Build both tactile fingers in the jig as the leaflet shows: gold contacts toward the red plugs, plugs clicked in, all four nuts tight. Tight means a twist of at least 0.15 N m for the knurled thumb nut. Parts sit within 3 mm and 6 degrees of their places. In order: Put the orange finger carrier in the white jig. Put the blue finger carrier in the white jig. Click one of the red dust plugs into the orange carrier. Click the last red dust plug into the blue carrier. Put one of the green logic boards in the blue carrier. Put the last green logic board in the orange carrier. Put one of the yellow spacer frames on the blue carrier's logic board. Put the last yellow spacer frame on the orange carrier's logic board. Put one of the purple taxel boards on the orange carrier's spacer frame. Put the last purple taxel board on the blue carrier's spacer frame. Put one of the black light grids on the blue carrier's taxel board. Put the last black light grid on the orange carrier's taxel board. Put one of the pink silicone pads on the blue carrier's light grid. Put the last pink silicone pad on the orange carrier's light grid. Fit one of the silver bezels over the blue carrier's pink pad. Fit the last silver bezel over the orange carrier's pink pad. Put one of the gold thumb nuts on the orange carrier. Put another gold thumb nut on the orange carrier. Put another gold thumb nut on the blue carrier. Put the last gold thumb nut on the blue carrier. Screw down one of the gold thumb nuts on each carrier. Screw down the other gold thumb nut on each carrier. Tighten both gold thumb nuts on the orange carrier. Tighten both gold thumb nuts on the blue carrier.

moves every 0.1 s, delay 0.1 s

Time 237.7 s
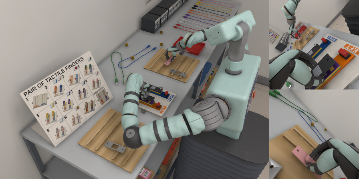C542 R559734582498600502419497558013t513526604i518552605m503553605e651677585 L515732493504600500450502414029t511482604i517440605m503439605e500705403

hold
hold
L501498498502499504500
L502497498503497508500
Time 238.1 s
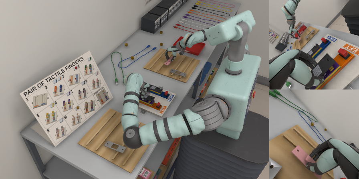C542 R559734582498600502419497558013t513526604i518552605m503553605e651677585 L516732493503600500450502413030t512482604i518440605m503439605e501705403

L502497499502498506500
hold
L500499499
L500499498e502504500
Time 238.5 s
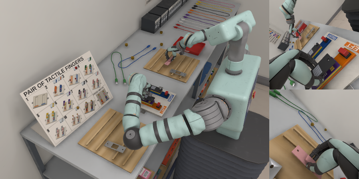C542 R559734582498600502419497558013t513526604i518552605m503553605e651677585 L516732493496600503452500412030t513482604i518440605m503439605e501705402

L500499498
hold
L501500499
L501501499
